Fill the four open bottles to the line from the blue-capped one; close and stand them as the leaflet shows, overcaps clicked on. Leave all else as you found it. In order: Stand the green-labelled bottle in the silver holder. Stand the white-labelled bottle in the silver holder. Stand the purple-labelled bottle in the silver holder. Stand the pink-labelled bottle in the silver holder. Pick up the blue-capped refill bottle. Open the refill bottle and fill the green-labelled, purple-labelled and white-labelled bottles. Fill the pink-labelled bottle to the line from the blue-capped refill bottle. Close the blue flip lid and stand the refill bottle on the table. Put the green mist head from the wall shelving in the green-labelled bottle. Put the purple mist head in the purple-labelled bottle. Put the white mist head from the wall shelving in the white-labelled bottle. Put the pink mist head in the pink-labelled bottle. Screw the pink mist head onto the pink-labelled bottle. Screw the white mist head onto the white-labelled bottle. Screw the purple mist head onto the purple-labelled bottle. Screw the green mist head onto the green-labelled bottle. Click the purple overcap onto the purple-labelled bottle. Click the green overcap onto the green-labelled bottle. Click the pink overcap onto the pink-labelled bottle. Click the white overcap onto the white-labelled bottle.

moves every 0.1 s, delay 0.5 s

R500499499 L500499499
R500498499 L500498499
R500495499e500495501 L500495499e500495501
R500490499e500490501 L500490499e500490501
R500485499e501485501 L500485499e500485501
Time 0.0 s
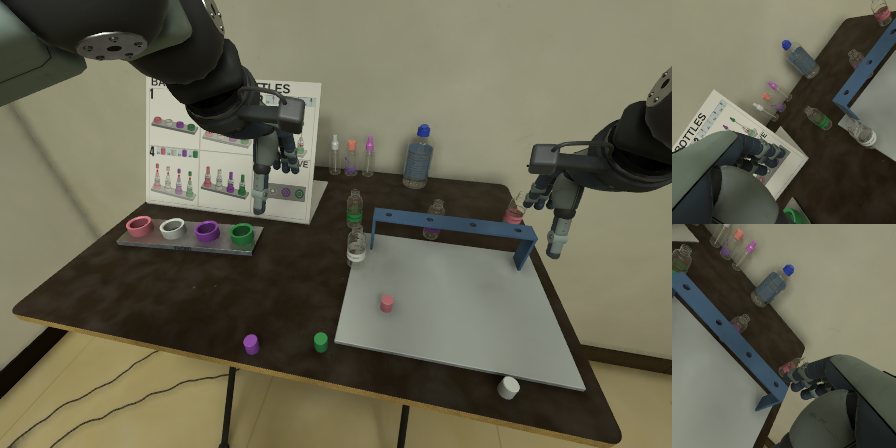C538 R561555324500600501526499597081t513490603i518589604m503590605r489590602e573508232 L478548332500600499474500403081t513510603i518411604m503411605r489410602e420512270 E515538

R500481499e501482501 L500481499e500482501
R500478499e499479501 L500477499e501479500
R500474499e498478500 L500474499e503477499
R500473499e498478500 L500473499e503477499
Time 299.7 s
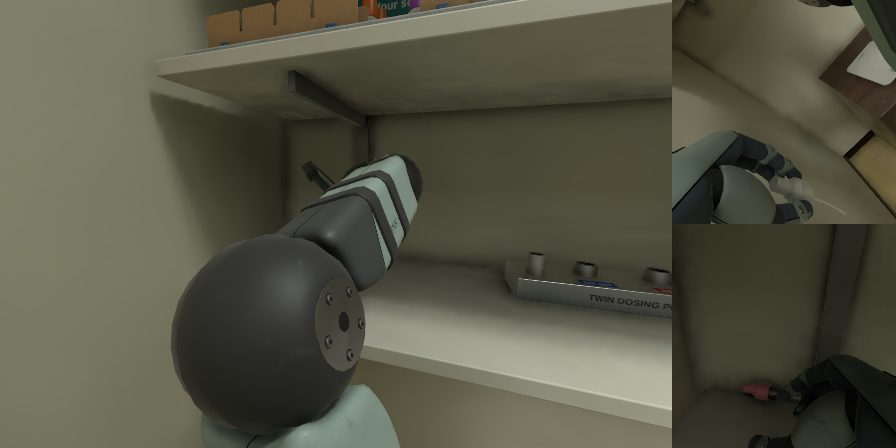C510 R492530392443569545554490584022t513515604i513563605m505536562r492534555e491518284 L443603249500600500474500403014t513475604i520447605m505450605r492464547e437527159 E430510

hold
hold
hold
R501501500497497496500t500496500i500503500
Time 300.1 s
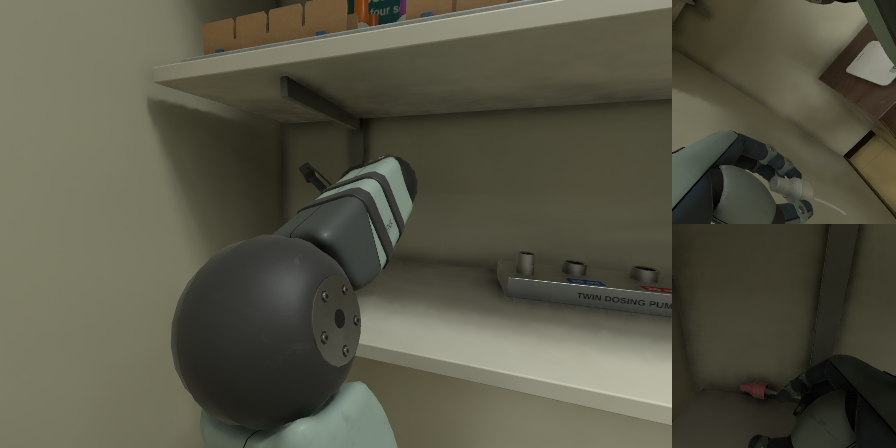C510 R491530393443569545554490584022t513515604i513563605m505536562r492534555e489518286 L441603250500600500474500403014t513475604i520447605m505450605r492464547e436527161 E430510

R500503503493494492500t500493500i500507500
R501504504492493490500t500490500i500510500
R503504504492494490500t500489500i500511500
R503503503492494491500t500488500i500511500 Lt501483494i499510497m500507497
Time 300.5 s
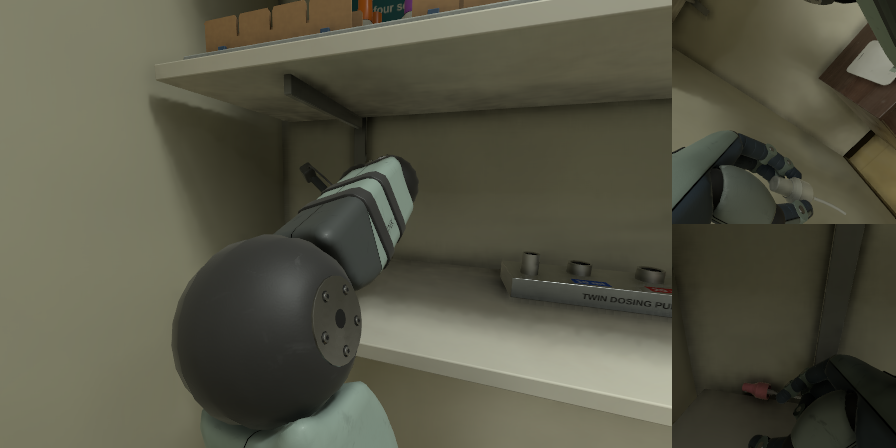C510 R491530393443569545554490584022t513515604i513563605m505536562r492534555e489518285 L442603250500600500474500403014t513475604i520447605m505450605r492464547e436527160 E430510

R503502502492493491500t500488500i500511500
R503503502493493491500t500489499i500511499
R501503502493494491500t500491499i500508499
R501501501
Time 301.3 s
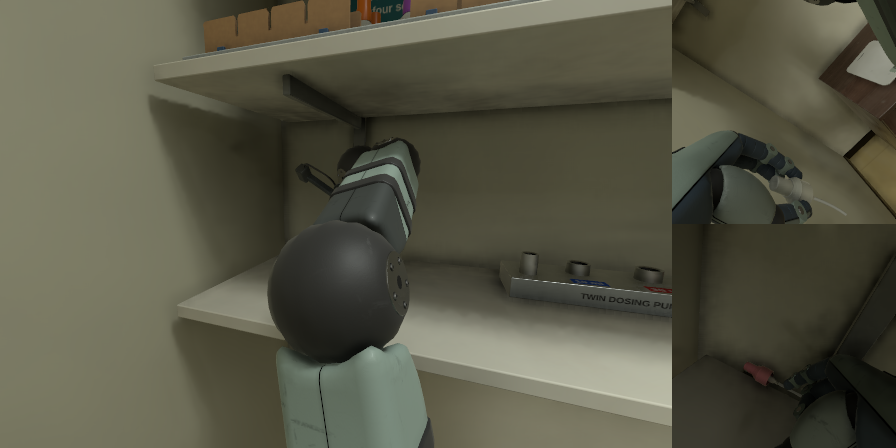C510 R492534395457588521538496593053t512495604i513585605m505536562r492534555e498518297 L442603250500600500474500403013t512475604i521448605m505450605r492464547e436527160 E430510

Lt503483494m499508496
R501499500
hold
hold
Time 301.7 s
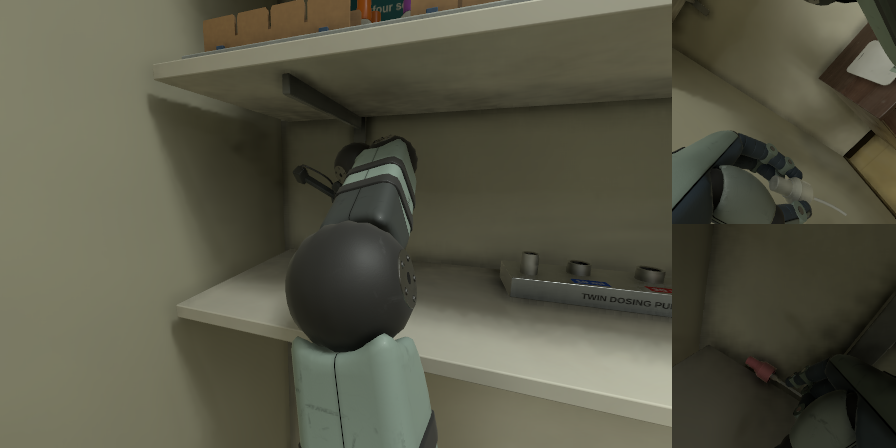C510 R492535395461591516535498594059t512490603i513587605m505536562r492534555e500518299 L442603250500600500474500403013t512475604i521448605m505450605r492464547e436527160 E430510

hold
hold
hold
hold
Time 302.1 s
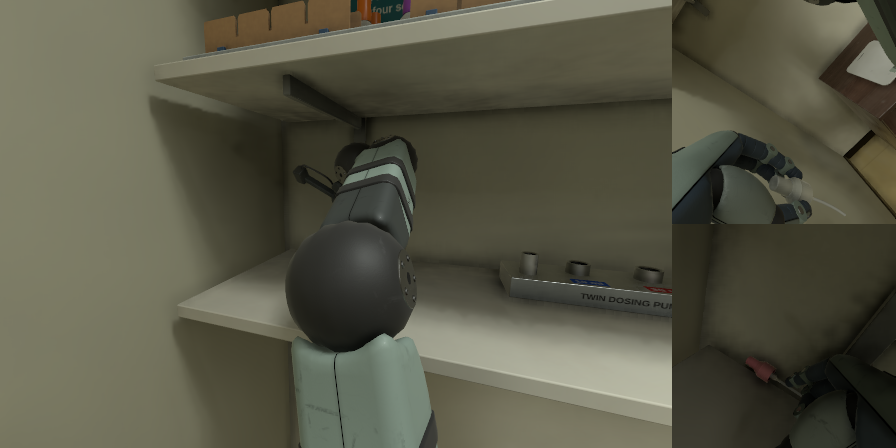C510 R492534395461591517535498594060t512489603i513587605m505536562r492534555e500518300 L442603250500600500474500403013t512474604i521448606m504450605r492464547e436527160 E430510

R501499499
R501499501
R502499502
R502500503 Lt504483494i497511496
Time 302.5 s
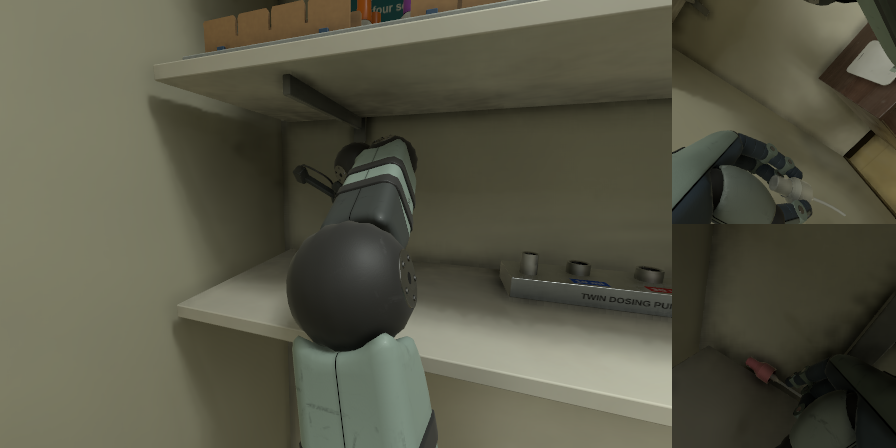C510 R492534396461591517535498594060t512489603i513587605m505536562r492534555e500518300 L442603250500600500474500403013t512474604i521447606m504450605r492464547e436527160 E430510

R502499502
R502499502
R502499501
R502499501
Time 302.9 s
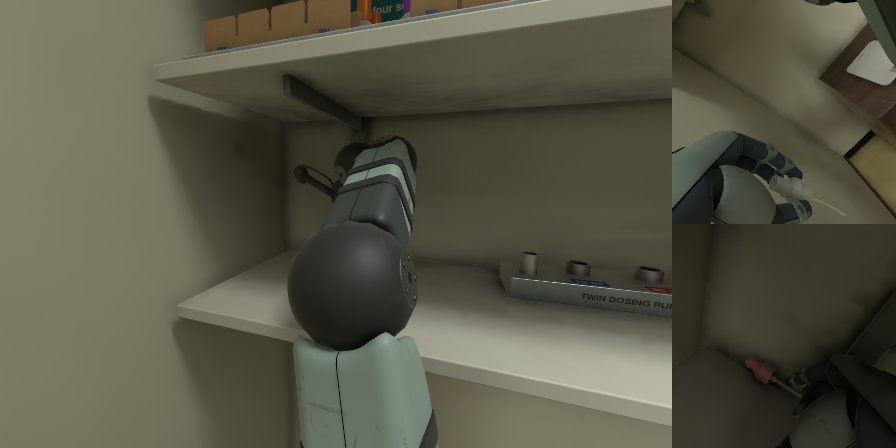C510 R492534396461591517535498594060t512489603i513587605m505536562r492534555e501519300 L442603250500600500474500403013t512474604i521447606m504450605r492464547e436527160 E430510

R502499501
R502499501 Lt501483494m501506497
R502499501
hold
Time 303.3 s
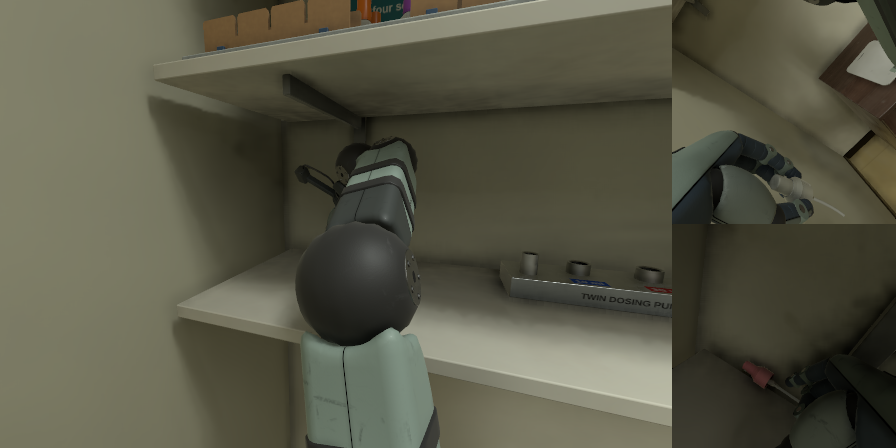C510 R493534398461591517535498594060t512489603i513587605m505536562r492534555e502519302 L442603250500600500474500403013t514475604i520447606m504450605r492464547e436527160 E430510

R502499501i500503499
R502499502i500504499
R501499499i500505498
Ri500507498
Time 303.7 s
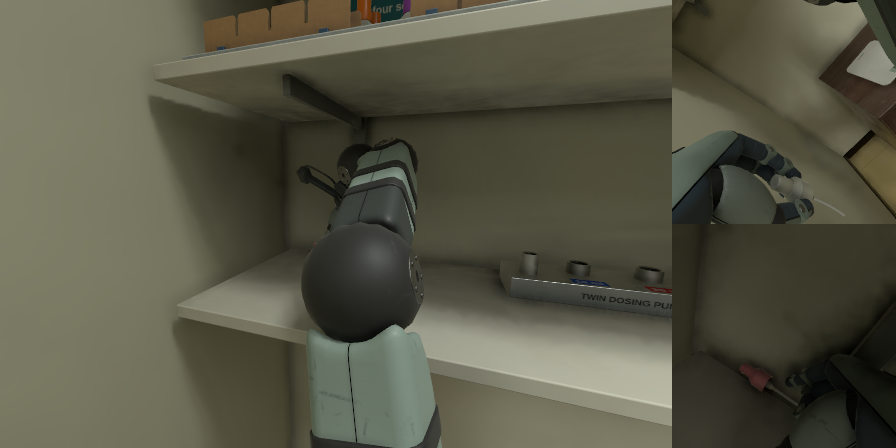C510 R493534399461591517535498594060t512489603i513587605m505536562r492534555e503519303 L442603250500600500474500403013t514475604i519447606m504450605r492464547e436527160 E430510

Ri500507498
Ri501507498
hold
Ri501507497
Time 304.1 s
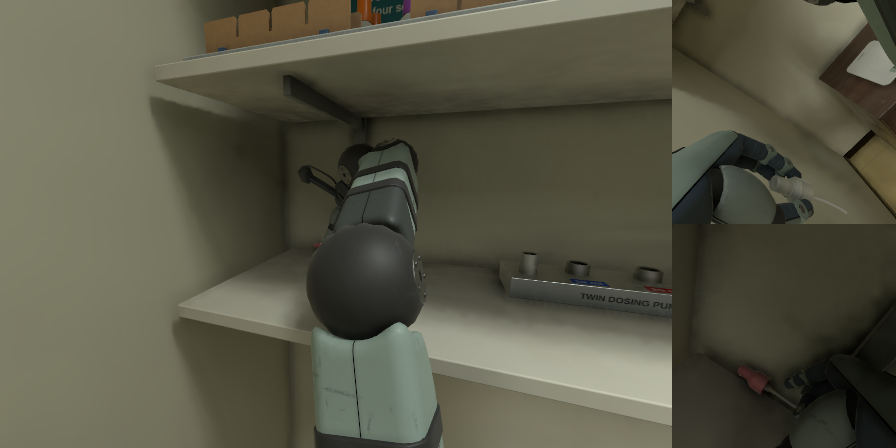C510 R494534400461591517535498594058t512489603i512585605m505536562r492534555e503520305 L442603250500600500474500403014t513475604i520447606m505450605r492464547e436527161 E430510

hold
Ri501508497
hold
Ri501509496
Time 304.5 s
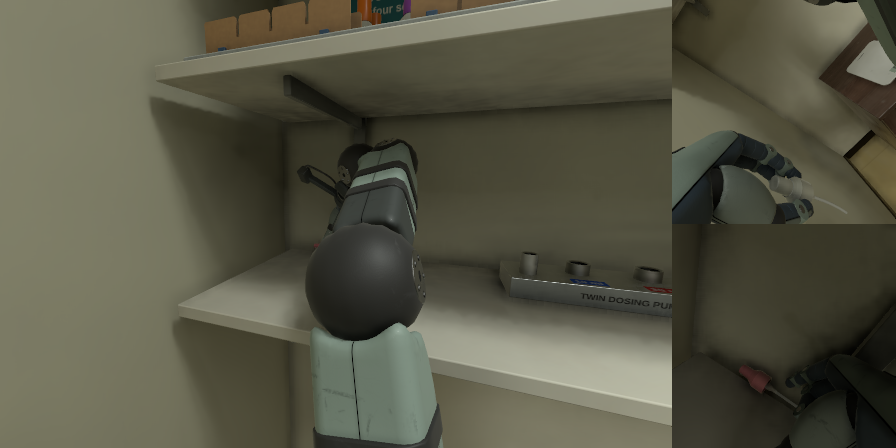C510 R494534400461591517535498594059t512489603i512587605m505536562r492534555e503519304 L442603250500600500474500403014t513475604i520447606m505450605r492464547e436527161 E430510

Ri501509496
Ri501509496
Ri501510496 Lt500483494
hold
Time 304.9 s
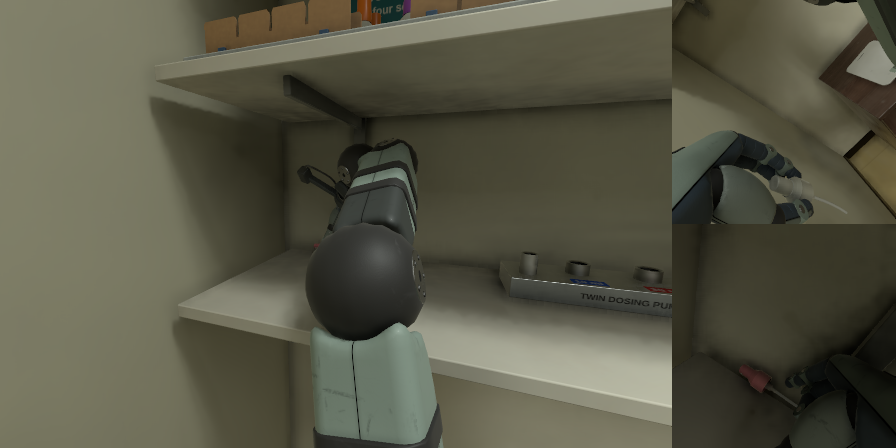C510 R494534400461591516535498594059t512489603i513587605m505536562r492534555e503519304 L442603250500600500474500403014t513475604i520447606m505450605r492464547e436527161 E430510

hold
Ri501510496
hold
Ri501510496
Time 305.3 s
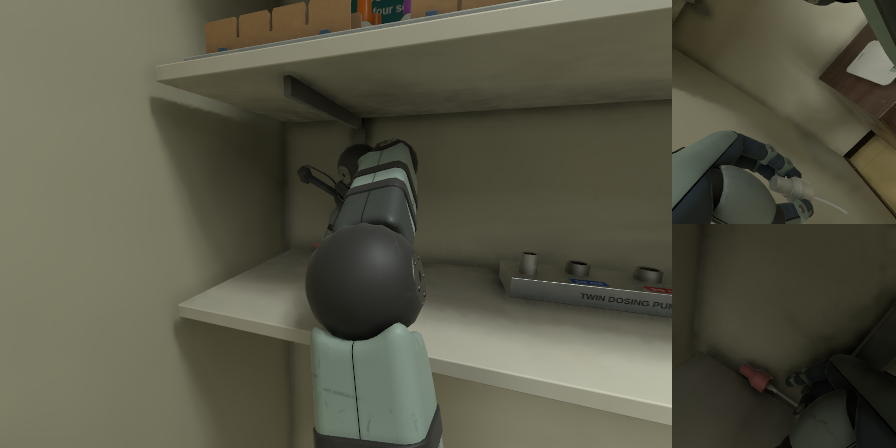C510 R494534400461591516535498594060t512489603i513587604m505536562r492534555e503520305 L442603250500600500474500403014t513475604i520447606m505450605r492464547e436527161 E430510

hold
hold
Ri501511495
Ri502511495
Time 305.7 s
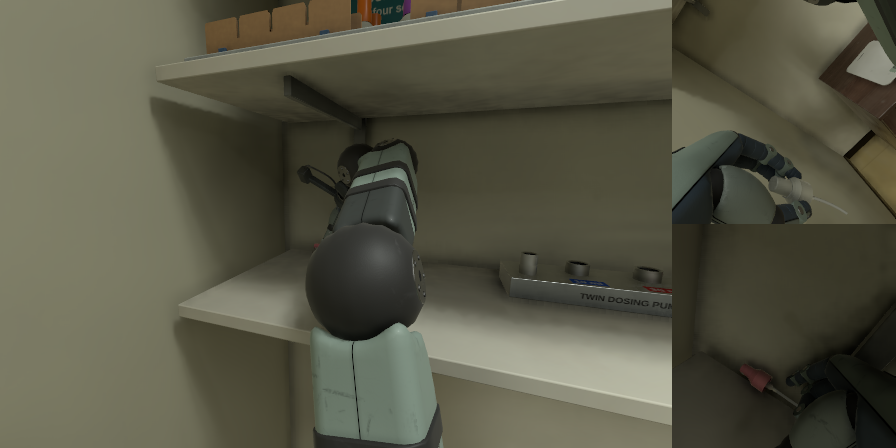C510 R493534400461591516535498594060t512489603i513588604m505536562r492534555e503519305 L442603250500600500474500403014t511475604i520447605m505449605r492464547e436527161 E430510

Lt503483494
Rt500504501i501507497
R502500501500500500500i500499500
R502502500t500508502i500496501
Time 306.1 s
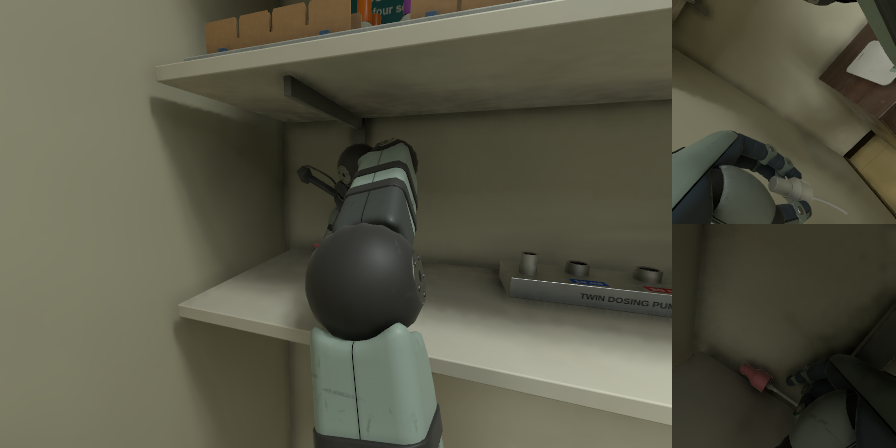C510 R493534400461591516535498594060t512489603i513588604m505536562r492534555e503519305 L442603250500600500474500403014t511475604i520447605m505449605r492464547e436527161 E430510

R501505499t500501501i500498501
R501506498
R500505497
R500505496
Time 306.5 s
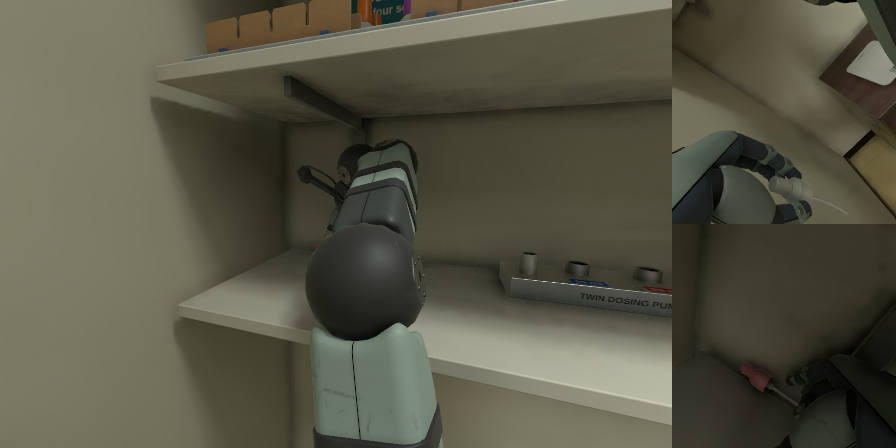C510 R493534400461591516535498594059t512490603i513588604m505536562r492534555e503519305 L442603250500600500474500403014t512475604i520447605m505449605r492464547e436527161 E430510

R500504495
R500502493
R498499491
R497498489
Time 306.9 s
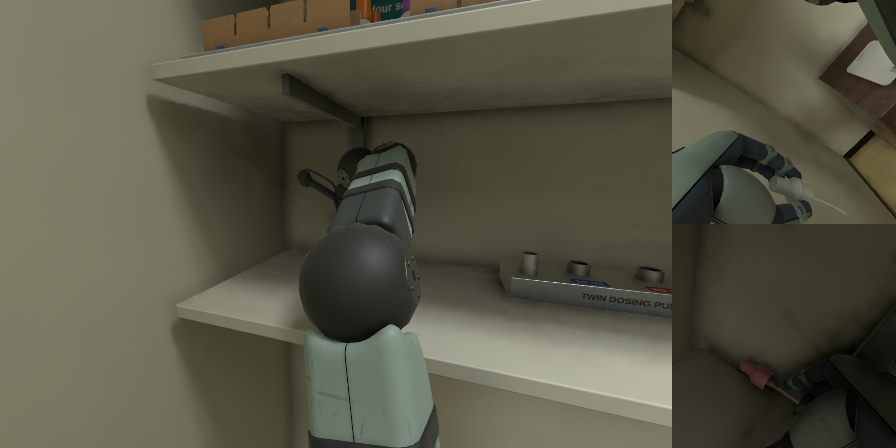C510 R493537399461591516535498594053t512494605i513583606m505536562r492534555e502519303 L442603250500600500474500403014t512475604i520447605m505449605r492464547e436527160 E430510

R497499488
R497499488 Lt504483494
R498499488
R498498489
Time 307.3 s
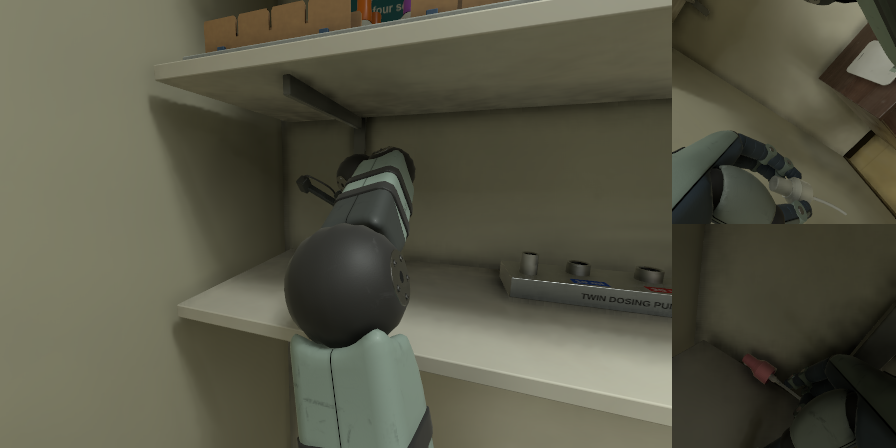C510 R493539398461591516535498594054t512493604i513584605m505536562r492534555e499519302 L442603250500600500474500403014t512475604i520447605m505449605r492464547e436527160 E430510

R499493493
R501486498
R502481498
R501478496
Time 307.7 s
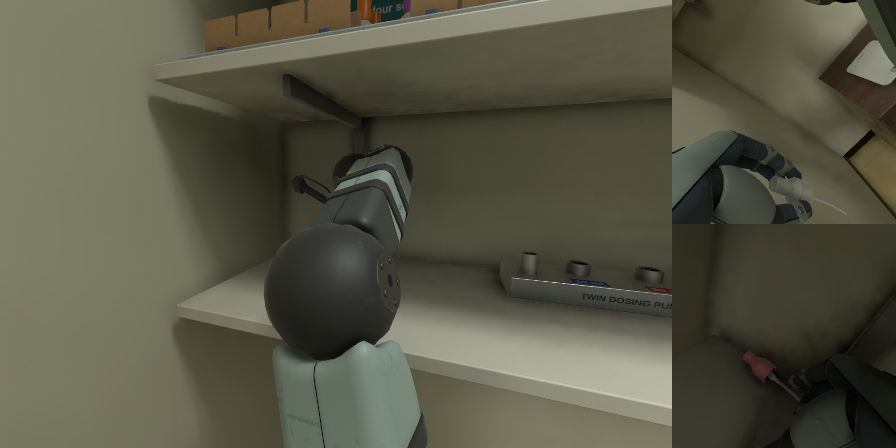C510 R491539394461591516535498594054t512493604i513584605m505536562r492534555e497518298 L442603250500600500474500403014t512475604i520447605m505449605r492464547e436527160 E430510

R500483495
hold
hold
hold
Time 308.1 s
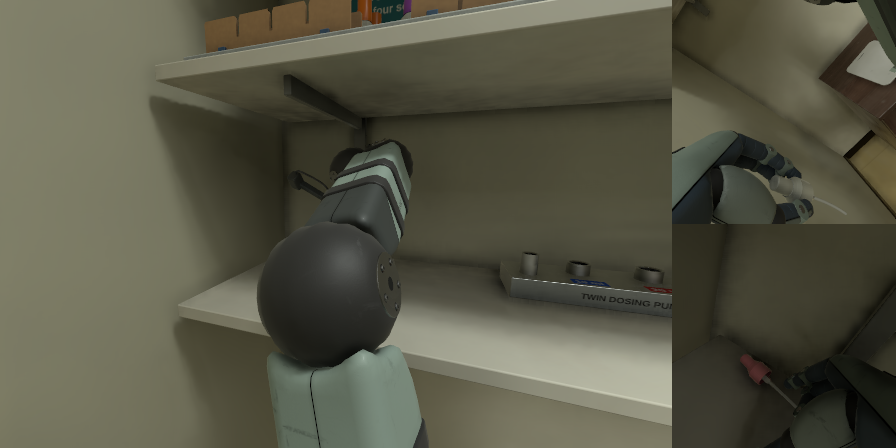C510 R491536392461591516535498594054t512493604i513584605m505536562r492534555e498518296 L442603250500600500474500403014t513475604i520447605m505450605r492464547e436527161 E430510

hold
hold
R502498501501503503500i499499500
R502498504503506506500t500504500i499495500
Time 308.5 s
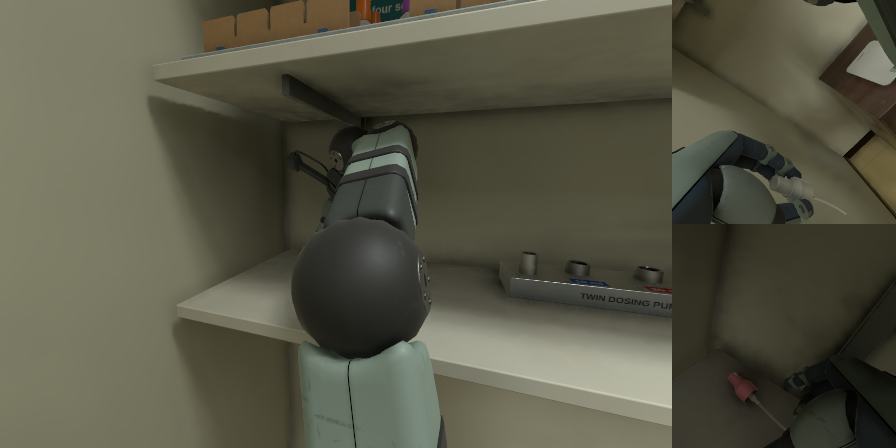C510 R490529391461591516535498594054t512493604i513584605m505536562r492534555e501517297 L442603250500600500474500403014t513475604i520447605m505450605r492464547e436527160 E430510

R501498506503508507500t500507500i500492500
R501498505503508507500t500509500i500493499
R501498505503508507500t500510500
R501499505503508507500t500511500i500495499 Lt501483494
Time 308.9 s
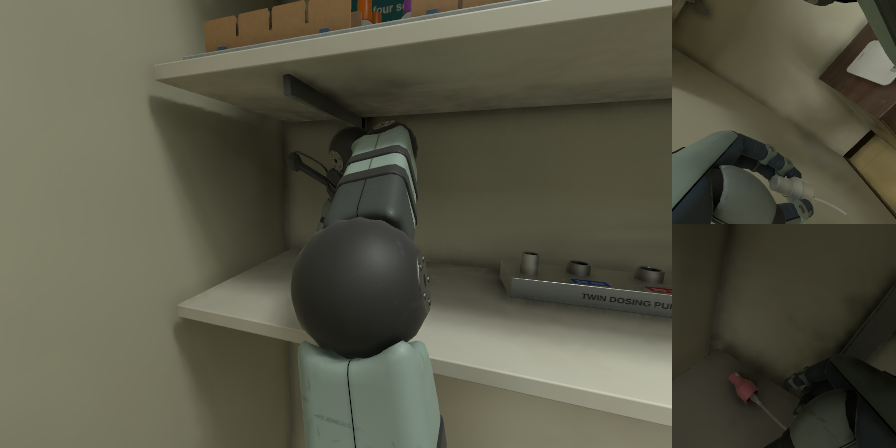C510 R490529391461591516535498594054t512493604i513584605m505536562r492534555e502517297 L442603250500600500474500403014t513475604i520447605m505450605r492464547e436527160 E430510

R502499506503508507500t500510500i500493500
R502499505503507507500t500509500
R501498502502505504500t500501500i500495500
R501499499501502501500t500502500i500495500
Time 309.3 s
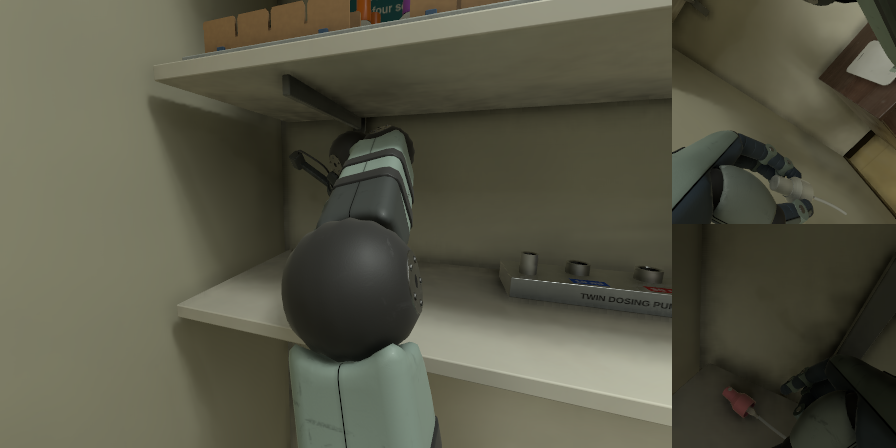C510 R490529394455586524544499590043t513500605i513575606m505536562r492534555e500517296 L442603250500600500474500403014t513475604i520447605m505450605r492464547e436527160 E430510

Rt500498500i500499500
Rt500504499i500495499
Rt500501500i500498500
Rt500502500i500497500
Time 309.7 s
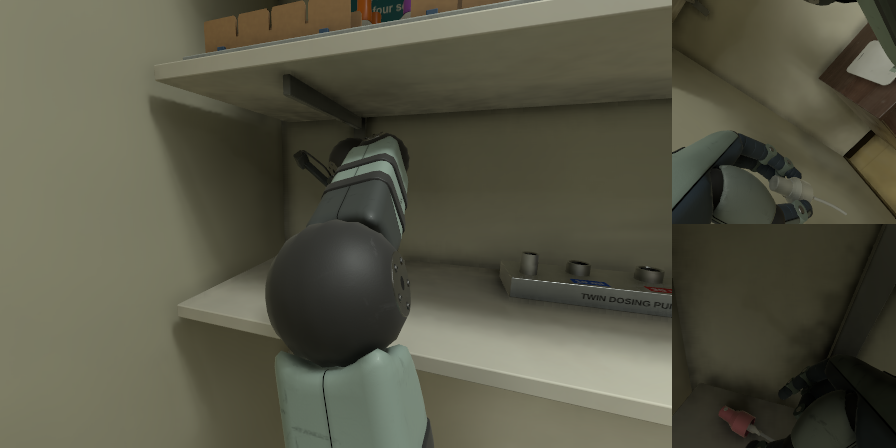C510 R490529397449580533554500584027t513512605i512568605m505536562r492534555e498517295 L442603250500600500474500403014t512475604i520447605m505449605r492464547e436527160 E430510

R500500500i500501500
R495507504
R489514509
R489516508e486505508
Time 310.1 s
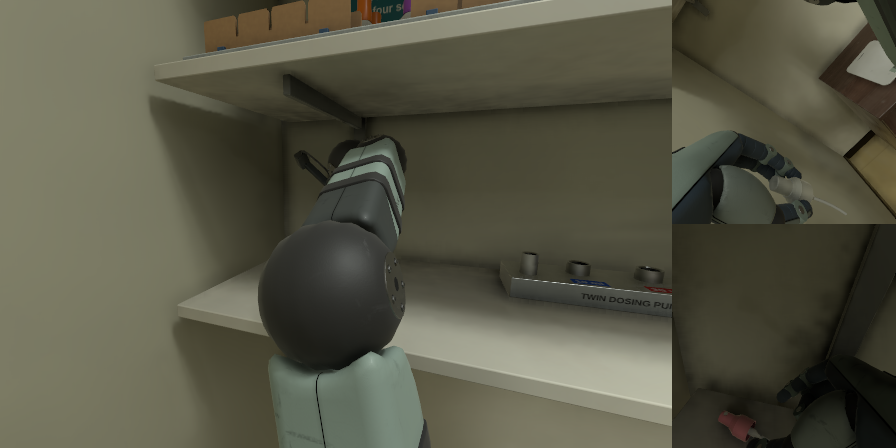C510 R490529398449579534556500583024t513513605i513564605m505536562r492534555e497517294 L442603250500600500474500403014t512475604i520447605m505449605r492464547e436527160 E430510

R493514505
R496512502
R498511500
R500506498
